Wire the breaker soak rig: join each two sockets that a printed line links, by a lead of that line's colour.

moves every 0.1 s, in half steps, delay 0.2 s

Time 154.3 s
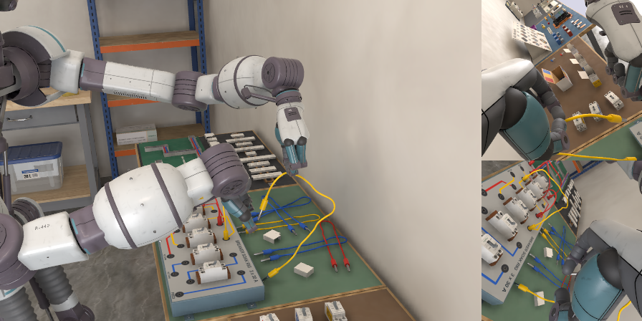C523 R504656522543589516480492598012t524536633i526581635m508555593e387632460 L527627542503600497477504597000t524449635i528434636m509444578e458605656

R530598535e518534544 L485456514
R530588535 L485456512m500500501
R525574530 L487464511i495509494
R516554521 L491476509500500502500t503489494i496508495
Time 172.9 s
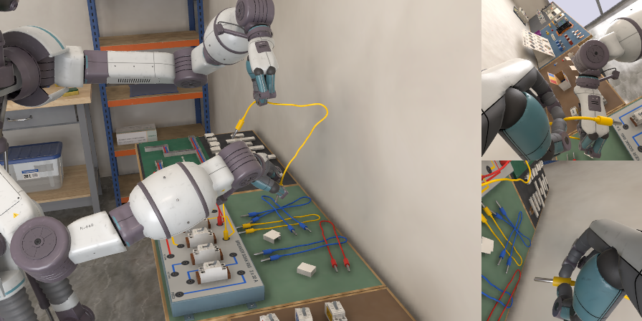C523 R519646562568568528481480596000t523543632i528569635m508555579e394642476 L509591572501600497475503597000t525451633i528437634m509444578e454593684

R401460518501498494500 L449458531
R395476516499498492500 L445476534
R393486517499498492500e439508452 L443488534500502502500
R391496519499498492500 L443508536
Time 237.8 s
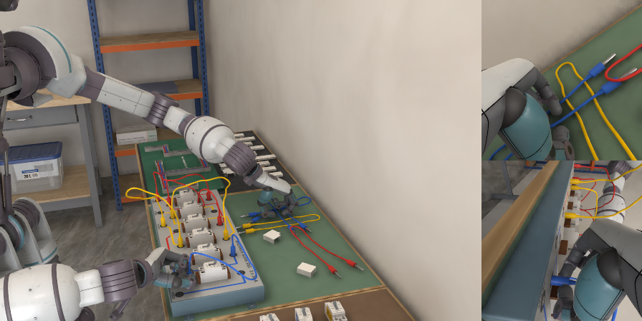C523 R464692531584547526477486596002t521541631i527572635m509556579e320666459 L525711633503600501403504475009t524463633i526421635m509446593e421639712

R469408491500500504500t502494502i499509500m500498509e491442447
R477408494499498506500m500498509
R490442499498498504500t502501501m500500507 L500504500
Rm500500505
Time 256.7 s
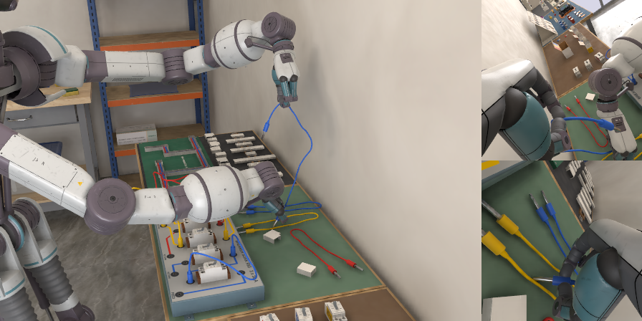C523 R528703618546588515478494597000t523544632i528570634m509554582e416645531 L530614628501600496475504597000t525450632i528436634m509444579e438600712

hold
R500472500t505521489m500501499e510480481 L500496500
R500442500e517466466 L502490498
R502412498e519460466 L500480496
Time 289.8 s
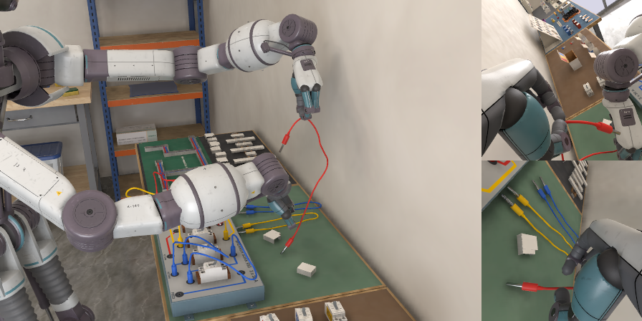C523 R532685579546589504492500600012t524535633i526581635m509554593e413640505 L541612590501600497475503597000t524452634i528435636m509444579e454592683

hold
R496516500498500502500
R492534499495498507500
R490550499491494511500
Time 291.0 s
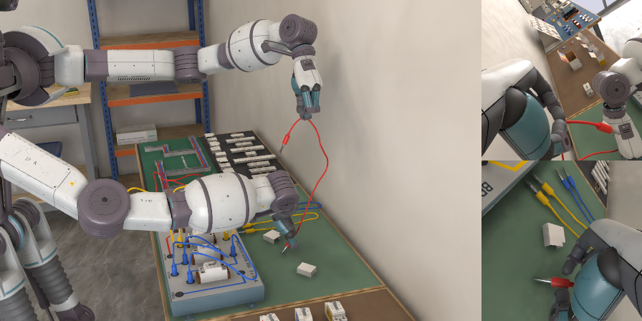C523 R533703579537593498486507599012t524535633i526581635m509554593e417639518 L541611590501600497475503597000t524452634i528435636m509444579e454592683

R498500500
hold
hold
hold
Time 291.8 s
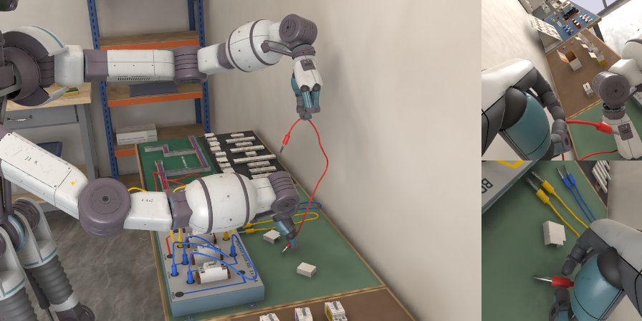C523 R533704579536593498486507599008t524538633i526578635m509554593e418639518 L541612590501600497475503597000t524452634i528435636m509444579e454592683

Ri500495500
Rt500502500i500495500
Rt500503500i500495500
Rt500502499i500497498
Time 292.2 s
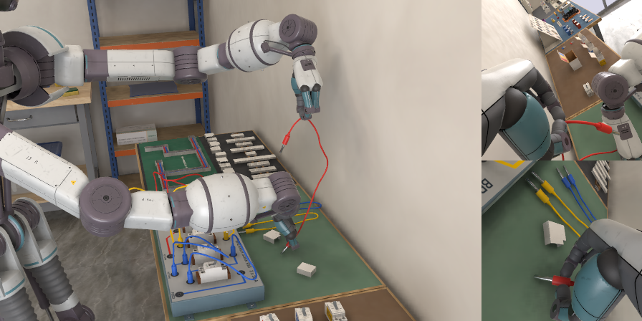C523 R533704579536593498486507599003t524540633i527573636m509554593e418639518 L541612590501600497475503597000t524452634i528435636m509444579e454592683

Rt501511495i502489494m500500497
Rt503518490i504482488m500499496
Rt503522488i504479487
Rt503522489m500500496
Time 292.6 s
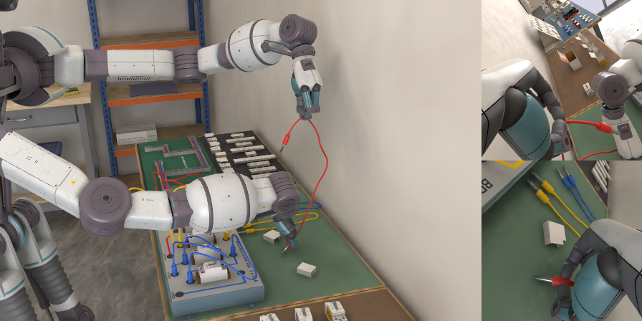C523 R533704579536593498486507599000t524542632i527570634m509554591e418639518 L541612590501600497475503597000t524452634i528435636m509444579e454592683

Ri504480488m500500496
Rm500500496
Rm500500496
hold
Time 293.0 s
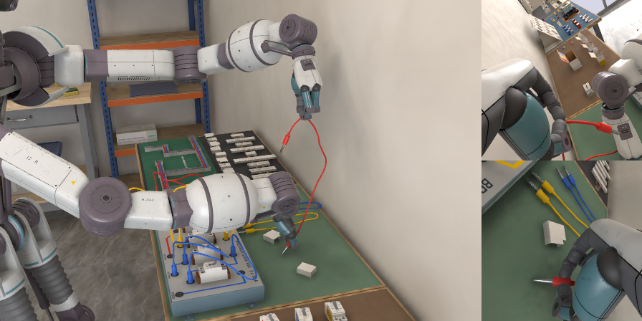C523 R533704579536593498486507599000t523543633i528569634m509554586e418639518 L541612590501600497475503597000t524452634i528435636m509444579e454592683

Rm500500496
hold
Rm500500497
hold
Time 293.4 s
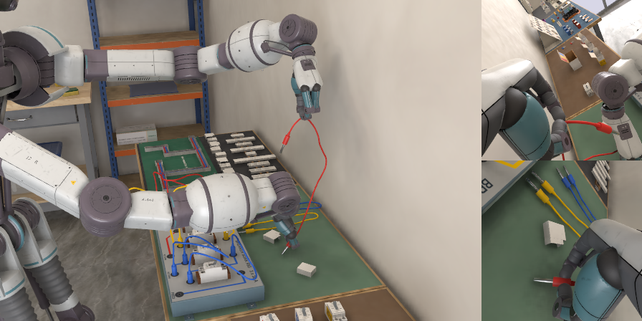C523 R533704579536593498486507599000t523543633i528569634m509554581e418639518 L541612590501600497475503597000t524452634i528435636m509444579e454592683

Rm500501498
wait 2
R500472500 L498496500
R500440500 L498490500
R502410498e509468471 L498478498
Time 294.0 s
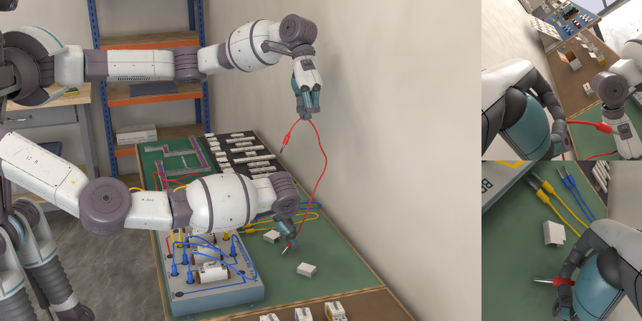C523 R533702579536593498486507599000t523543633i528569634m509555579e418638517 L541612590500600497475503597000t524452634i528435636m509444579e454592684

R500396498e511462469 L498468498
R502388498e513458473 L496454498
R500390500500500500500e514458479 L494442499
R498390500e512456481 L492426501
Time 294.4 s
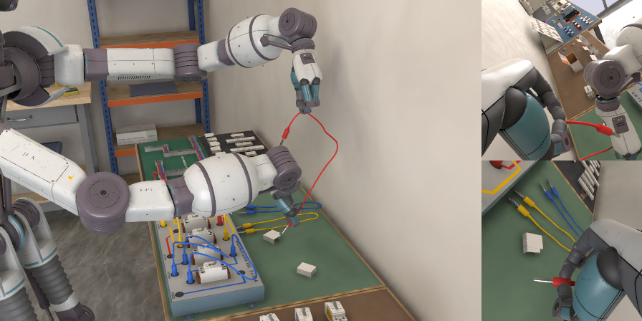C523 R533680579536593498486507599000t523543633i528569634m509555579e420631511 L541604590501600497475503597000t524452634i528435636m509444579e455589683

R494390503e512456481 L488412501
R480392504 L478406500
R466396505 L470406499
R452400507 L462406500e497452506
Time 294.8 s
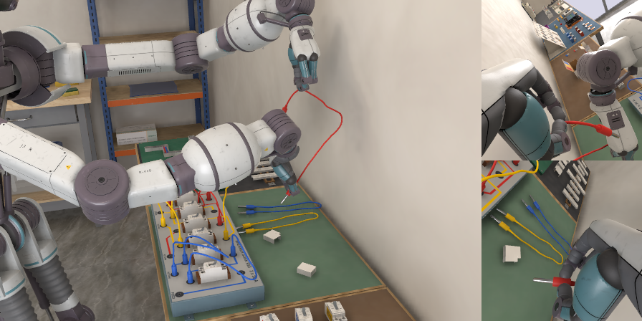C523 R531656580537593498486507599000t522543633i528569634m509555579e422622506 L538587590501600497475503597000t524452634i528435636m509444579e455580681

R439408510 L454410501
R427420513 L444422504
R417430516500502502500 L438434502
R409444517 L434450505
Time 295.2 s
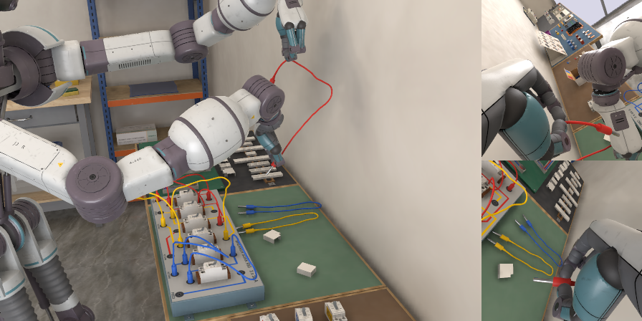C523 R518636582537593498486507599000t522543633i528569634m509555579e420618498 L528567590501600497475503597000t524452634i528435636m509444579e454571684

R401456518500500500500e480504456 L428464503
R396474520502500498500e473514454 L424488504e484502544
R392486521503502494500 L420508504
R390494521505504487500 L418536506500500502500
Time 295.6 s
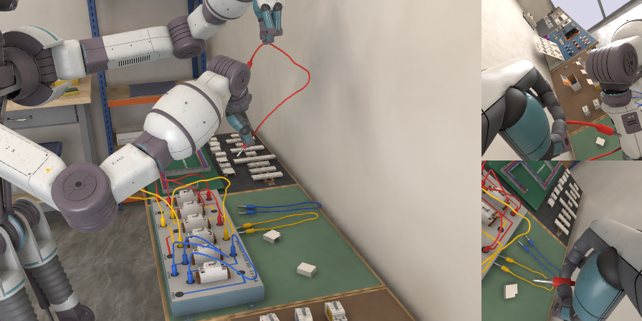C523 R497627586538593498487507599000t522543633i528569634m509555579e415620488 L512560591502600497475503597000t524452634i528435636m509444579e451570691

R388500521504506483500 L418564506
R386504521506508479500 L420574506
R388504521507508473500 L422570504
R389516519507510471500 L428566503e469532549
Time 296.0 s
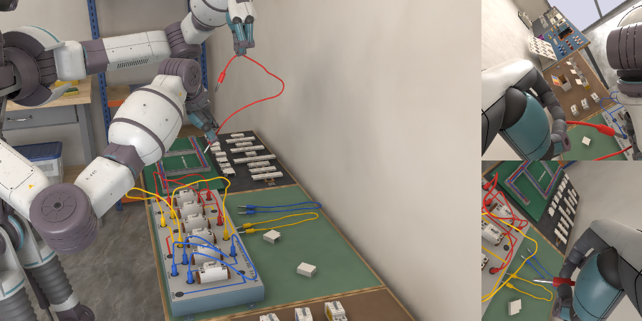C523 R472626591550587498493506600000t522543633i528569634m509555579e406627479 L495571592502600497474503597000t524452634i528435636m509444579e446578703

R395532518507510471500 L434564503e470528545
R415560516509510469500 L446568503e472530539
R439588510507510469500 L458578502e475536535
R466606505507510471500 L470584501e475536531
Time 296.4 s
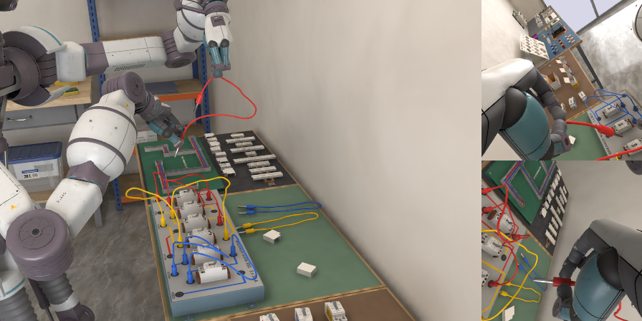C523 R451633595568573499501501600000t522543633i528569634m509555579e392641473 L480585593502600497475503597000t524452634i528435636m509444579e439585713

R486614501507508471500 L478588500
R496616498505508473500 L486582499
R496620500504508478500 L492578499
R498620500502506482500 L496564500
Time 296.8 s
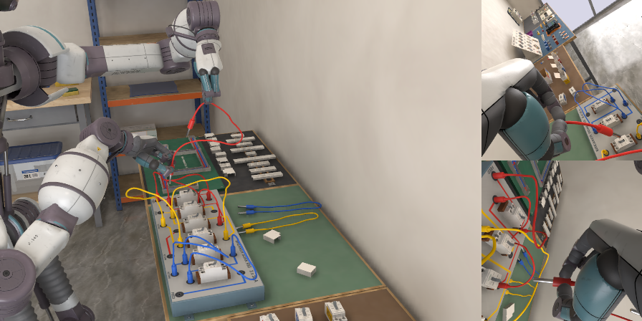C523 R447655596581558497508494600000t522543633i528569634m509555579e368661472 L475604593501600497475503597000t524452634i528435636m509444579e435593719

R500614500501502488500 L498550500
R500600500499500494500 L500538500
R502578498 L500528500
R502544498
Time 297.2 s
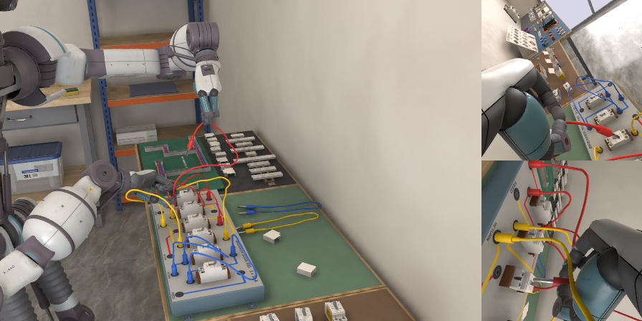C523 R446679596586551496510492599000t522543633i528569634m509555579e349672474 L474615593501600497475503597000t524452634i528435636m509444579e432598721

L500504500
hold
hold
hold
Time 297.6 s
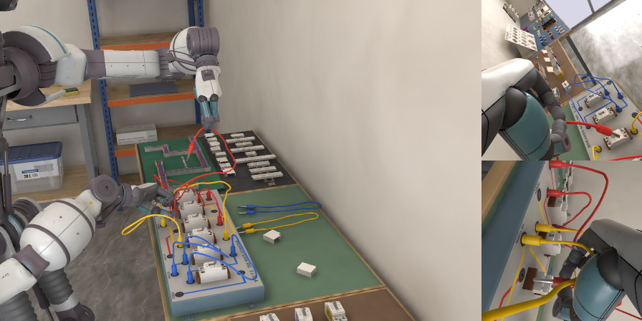C523 R446684596586550496510492599000t522543633i528569634m509555579e346673474 L474617593501600497475503597000t524452634i528435636m509444579e432598721

hold
hold
hold
hold
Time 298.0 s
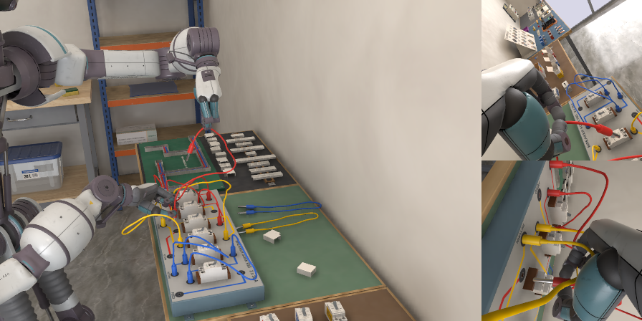C523 R447684596586550496510492599000t522543633i528569634m509555579e346673474 L474617593501600497475503597000t524452634i528435636m509444579e432598721

hold
hold
R500512498511502493500
R498520498523502486500
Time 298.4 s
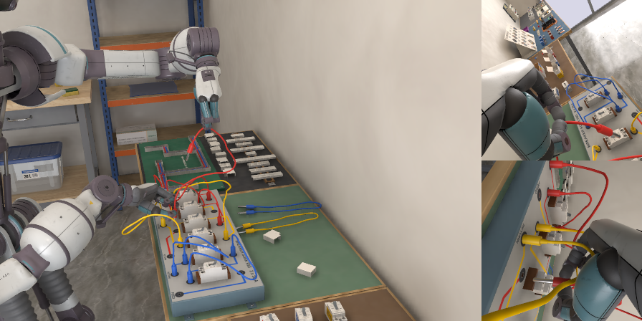C523 R447684596586550496510492599000t522543633i528569634m509555579e346673474 L474617593501600497475503597000t524452634i528435636m509444579e432598721

R494518499517500488500
hold
L502498500
hold
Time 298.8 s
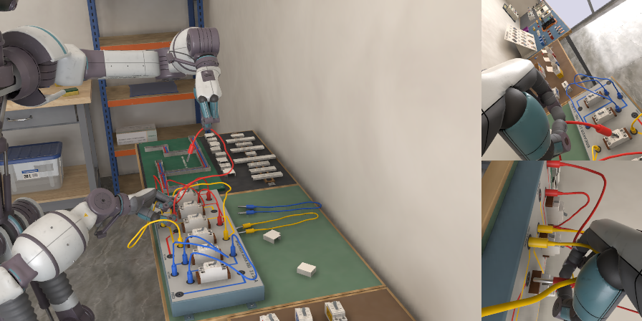C523 R446686596590544500509481598000t522543633i528569634m509555579e336677476 L474617593501600497475503597000t524452634i528435636m509444579e432598721

hold
hold
hold
R498502500
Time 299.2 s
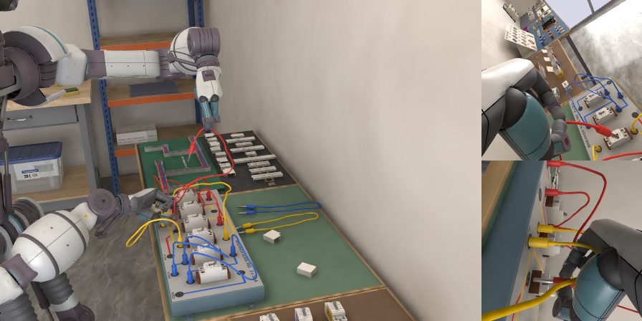C523 R446687596590545500509481598000t522543633i528569634m509555579e336677476 L475617593501600497475503597000t524452634i528435636m509444579e432598721

R500508500
R500510498
R500512500
R500512500
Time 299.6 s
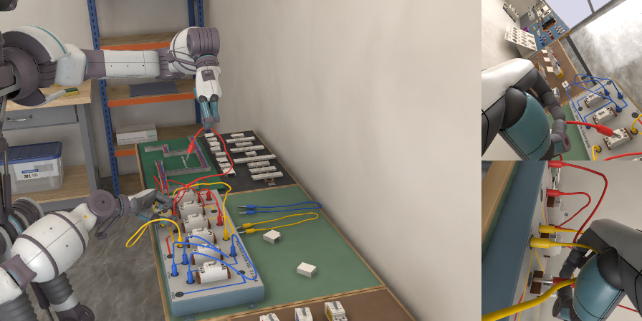C523 R446688596590545500509481598000t522543633i528569634m509555579e335678476 L474617593501600497475503597000t524452634i528435636m509444579e432598721

R500510500
R500512500
R500496500
Rt505523488i504479488m500501500
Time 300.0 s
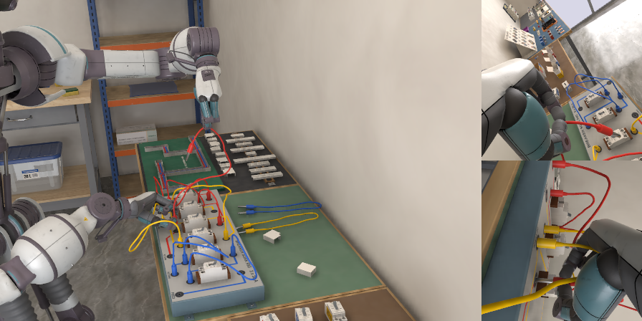C523 R446690596590545500509481598000t522543633i528569634m509555579e334678477 L474617593501600497475503597000t524452634i528435636m509444579e432598721

hold
hold
hold
hold
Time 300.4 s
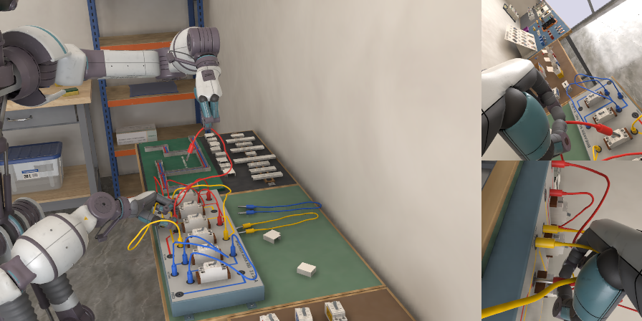C523 R446689596590544500509481598000t522543633i528569635m509556579e334678476 L474617593501600497475503597000t524452634i528435636m509444579e432598721

hold
hold
R500496500
R500490500
R502486502
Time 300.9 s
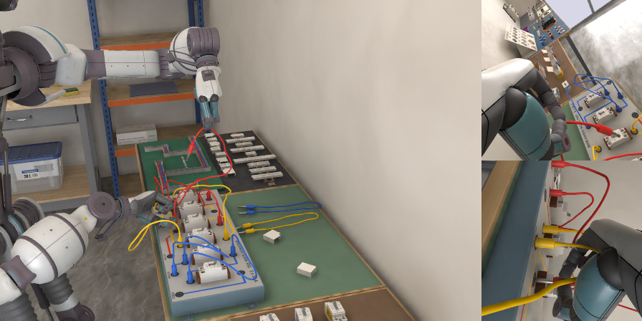C523 R446689596590545500509481598000t522543633i528569635m509556579e334678476 L474617593501600497475503597000t524452634i528435636m509444579e432598721

R506488503498500502500
hold
hold
hold
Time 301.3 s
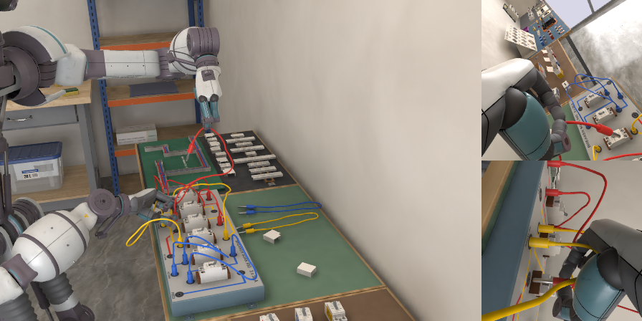C523 R447686596589545500509482598000t522543633i528569635m509556579e337677476 L474617593501600497475503597000t524452634i528435636m509444579e432598721

hold
hold
R500502500
R498506500
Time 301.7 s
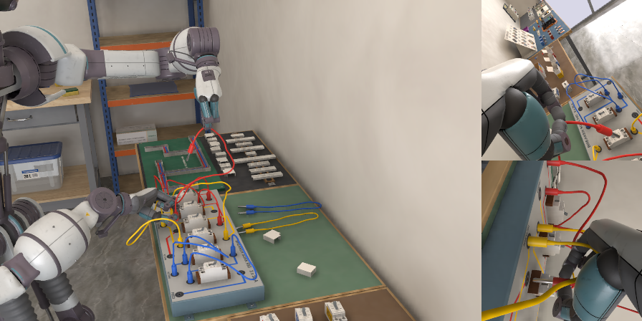C523 R447687596589545500509482598000t522543633i528569635m509556579e337677476 L474617593501600497475503597000t524452634i528435636m509444579e432598721

R498510500
R498508498
R500504498
R500504500
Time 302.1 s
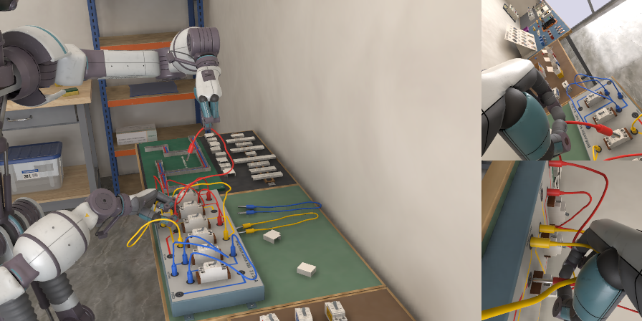C523 R447688596589545500509482598000t522543633i528569635m509556579e336677476 L474617593501600497475503597000t524452634i528435636m509444579e432598721

R500506500
R500506500
R500504500
R500508500
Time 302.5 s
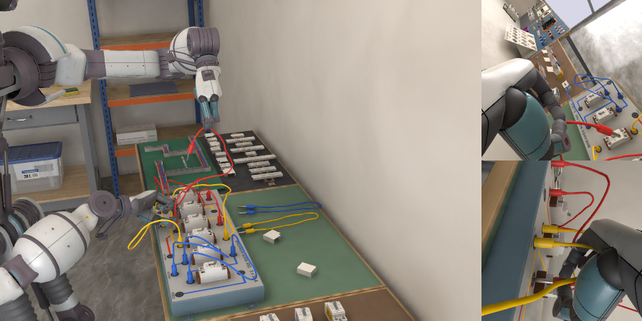C523 R447689596589545500509482598000t522543633i528569635m509556579e336678476 L474617593501600497475503597000t524452634i528435636m509444579e432598721

R500510500
R500508500
hold
hold
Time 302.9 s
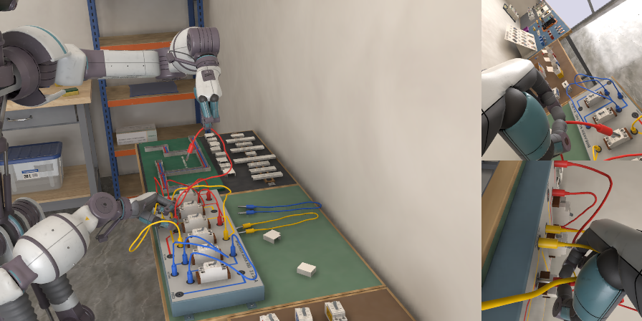C523 R447690596589545500510482598000t522543633i528569635m509556579e335678477 L474617593501600497475503597000t524452634i528435636m509444579e432598721

hold
R500508500500510500500
R500516500500518502500
R498524500500514502500
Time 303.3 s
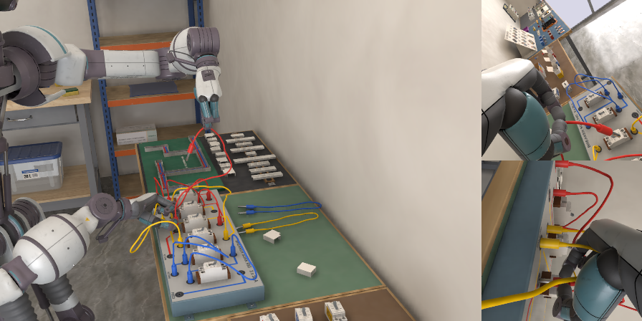C523 R447691596589545498512481597000t522543633i528569635m509556579e333680479 L474617593501600497475503597000t524452634i528435636m509444579e432598721

R500526500
R500528498
R500530498
R502528500
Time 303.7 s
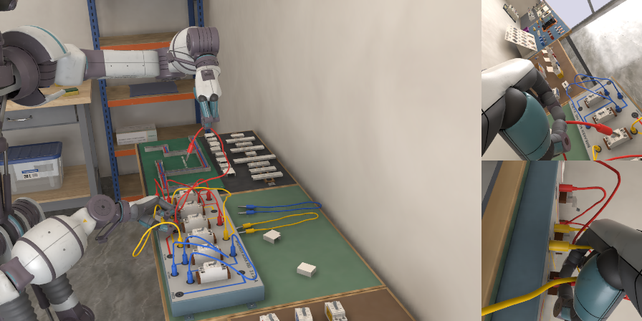C523 R446695596588546493518481596000t522543633i528569635m509556579e328683484 L474617593501600497475503597000t524452634i528435636m509444579e432598721

R502522500
R502522498
hold
R502510500
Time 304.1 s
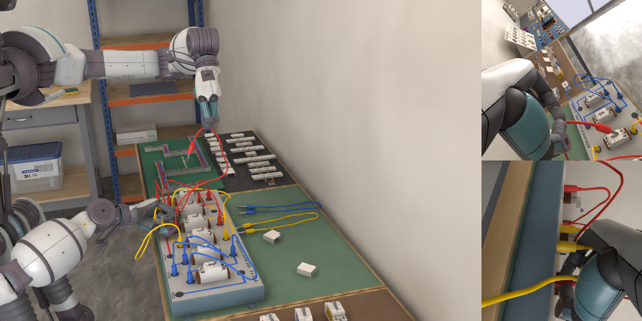C523 R446697596588546493518480596000t520544632i528569635m509556579e327684484 L474617593501600497475503597000t524452634i528435636m509444579e432598721

R502504500
R502502500
hold
hold
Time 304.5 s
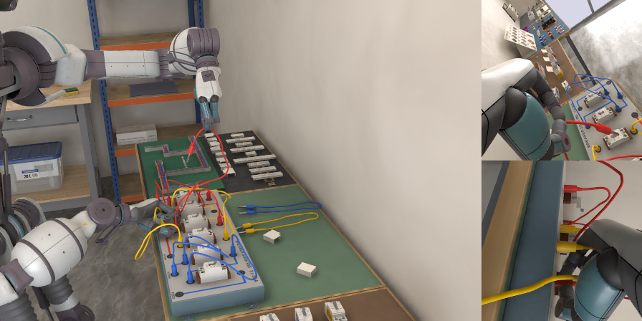C523 R446697596588547493518481596000t520543633i528569635m509556579e328684484 L474617593501600497475503597000t524452634i528435636m509444579e432599721

hold
hold
hold
hold
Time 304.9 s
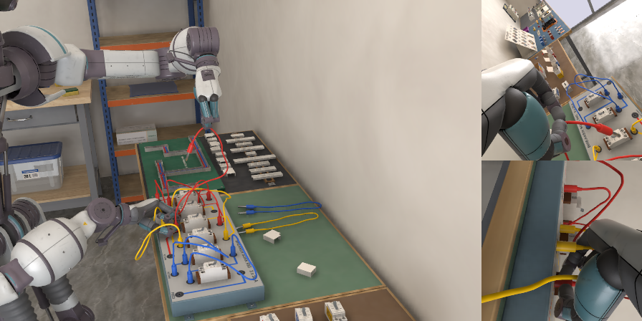C523 R446697596588546493518481596000t520543633i528569635m509556579e328684484 L474617593501600497475503597000t524452634i528435636m509444579e432598721

hold
hold
hold
hold
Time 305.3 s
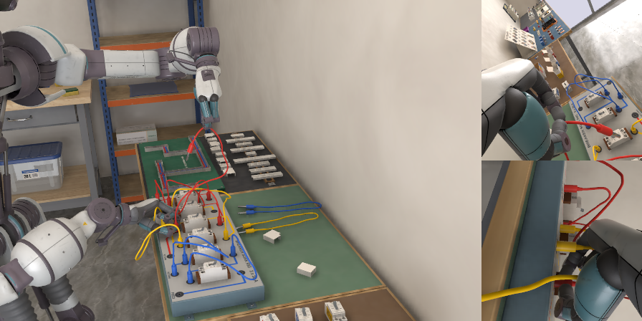C523 R446697596588546493518481596000t520543633i528569635m509556579e328684484 L474617593501600497475503597000t524452634i528435636m509444579e432598721

hold
Rt507521489i504480488
R500502500t505512494i502490493m500499505
R500500500t504499500i499504499m500498509
